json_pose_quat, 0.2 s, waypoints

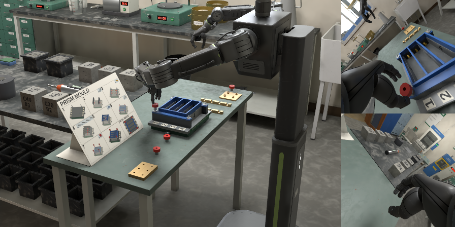R 532 -405 1081, -1 0 -100, 97 26 -1, 27, tips 12 19 105, 20 59 105, 5 60 105, -8 34 55, -18 33 50. L 520 93 949, 2 0 -100, -14 99 -1, 44, tips 13 -11 105, 20 -68 105, 5 -68 105, -8 -34 55, -18 -33 50. Base. Camera -555 1891 1815, 44 -80 -41, -88 -48 -1
{"right": {"position": [0.532, -0.405, 1.081], "rotation": [0.004, -0.608, -0.794, 0.002], "gripper": 0.027, "thumb": [0.012, 0.019, 0.105], "index": [0.020, 0.059, 0.105], "middle": [0.005, 0.060, 0.105], "ring": [-0.008, 0.034, 0.055], "little": [-0.018, 0.033, 0.050]}, "left": {"position": [0.520, 0.093, 0.949], "rotation": [0.008, -0.071, 0.997, -0.003], "gripper": 0.044, "thumb": [0.013, -0.011, 0.105], "index": [0.020, -0.068, 0.105], "middle": [0.005, -0.068, 0.105], "ring": [-0.008, -0.034, 0.055], "little": [-0.018, -0.033, 0.050]}, "base": [0.000, 0.000, 0.000]}

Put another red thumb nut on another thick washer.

{"right": {"little": [-0.018, 0.033, 0.049]}, "left": {"position": [0.495, 0.116, 0.961], "rotation": [0.004, -0.079, 0.997, -0.004], "middle": [0.005, -0.067, 0.105], "ring": [-0.008, -0.034, 0.056], "little": [-0.017, -0.033, 0.049]}}
